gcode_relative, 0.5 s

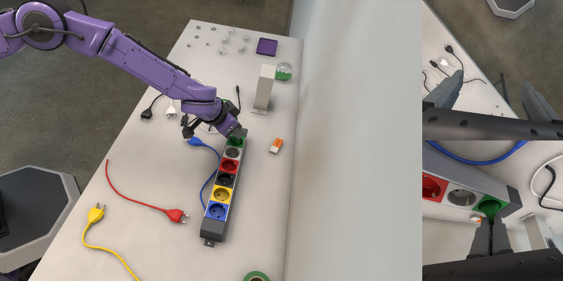R 692 -544 78, 62 -2 -78, 2 100 -1, 8. L 483 -84 344, 0 0 -100, 0 100 0, 94. Camera 272 -1014 709, 39 55 -74, 85 -52 6

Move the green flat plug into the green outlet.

T1 G91 G1 X0.3 Y-0.9 Z-0.2 A0.0 B0.1 C-0.1 S24.6
T2 G91 G1 X0.0 Y-0.1 Z0.0
